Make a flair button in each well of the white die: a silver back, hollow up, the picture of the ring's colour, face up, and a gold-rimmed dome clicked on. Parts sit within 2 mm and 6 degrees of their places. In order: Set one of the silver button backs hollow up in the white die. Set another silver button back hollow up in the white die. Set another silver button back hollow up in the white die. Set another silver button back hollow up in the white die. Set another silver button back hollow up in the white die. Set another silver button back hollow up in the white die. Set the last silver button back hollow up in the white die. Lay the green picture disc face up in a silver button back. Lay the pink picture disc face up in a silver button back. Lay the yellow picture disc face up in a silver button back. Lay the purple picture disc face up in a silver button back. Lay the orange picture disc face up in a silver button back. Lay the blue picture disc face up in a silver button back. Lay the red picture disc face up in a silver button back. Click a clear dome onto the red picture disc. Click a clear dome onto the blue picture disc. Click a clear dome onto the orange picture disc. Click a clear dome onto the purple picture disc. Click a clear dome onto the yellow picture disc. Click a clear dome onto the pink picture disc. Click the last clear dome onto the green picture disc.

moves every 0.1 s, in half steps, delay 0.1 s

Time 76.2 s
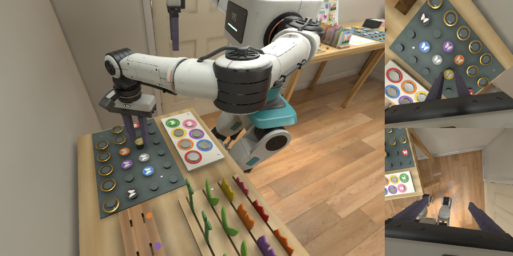C542 R482567458500600500486500599128e490511532 L460613360499600500402499521032e521535315

L576490536501510498500e523488484
L581496538499510497500
L581500538501510498500
L574500535501510498500
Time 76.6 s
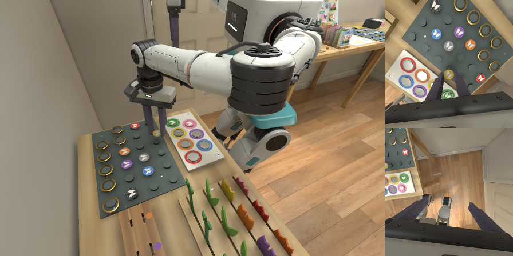C542 R482567458500600500486500599128e490511532 L474611366499600500404500527032e525533312

L563502530501508498500
L543508522501506498500
L525514512501506498500
L513520506
